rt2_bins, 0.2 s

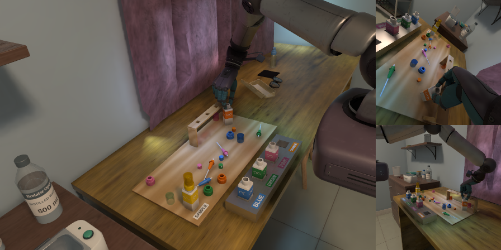R 546 -230 95, 0 0 -100, 9 100 0, 8, tips 15 31 124, 15 64 125, 7 44 74, -10 40 66, -21 39 59. Base. Camera 61 619 635, 53 -65 -54, -81 -58 -9

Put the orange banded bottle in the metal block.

0 128 128 128 128 128 128 248 128 130 128 128 127 128 128 128 128 128 128 128 128 128 128 128 128 128
